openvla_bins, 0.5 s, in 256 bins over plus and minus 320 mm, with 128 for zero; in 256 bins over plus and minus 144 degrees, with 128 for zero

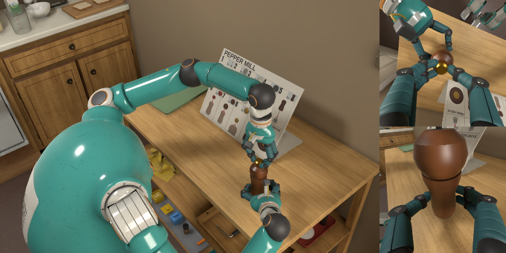R 223 194 1155, -2 -30 95, 99 -11 -1, 42, tips 0 -30 145, 12 28 146, -12 32 146. L 212 103 1089, 9 78 62, -79 -32 52, 16, tips 0 17 145, 12 -17 146, -12 -16 146. Base. Camera 960, -8 -77 -64

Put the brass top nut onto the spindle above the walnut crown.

128 128 128 128 128 128 57 128 128 128 128 128 128 128 128 128 129 128 128 132 171 161 3 128 128 128 128 128 128 128 128 128 128 128 128
